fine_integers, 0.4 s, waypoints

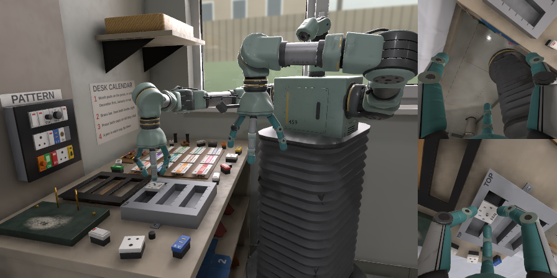R 611 -245 87, 0 0 -100, -49 87 0, 41, tips 0 -29 147, 24 14 147, -24 14 147. L 490 56 198, 0 0 -100, 0 -100 0, 142, tips 0 82 147, 71 -41 147, -71 -41 147. Base. Camera 1047 458 398, -68 -69 -24, -71 70 -3
61139,-24454,8717,-7957,30382,-48,4067,0,-2915,14691,2440,1406,14662,-2405,1371,14681,48961,5631,19794,-31404,-18,36,14210,0,8202,14656,7109,-4105,14653,-7110,-4103,14653,0,0,0

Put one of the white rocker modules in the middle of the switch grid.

53071,-36839,9403,-7324,30541,78,4076,0,-2856,14729,2380,1428,14675,-2472,1424,14609,48926,5559,19806,-31406,-16,16,14210,0,8202,14656,7109,-4105,14653,-7110,-4103,14653,-8,-12,-3
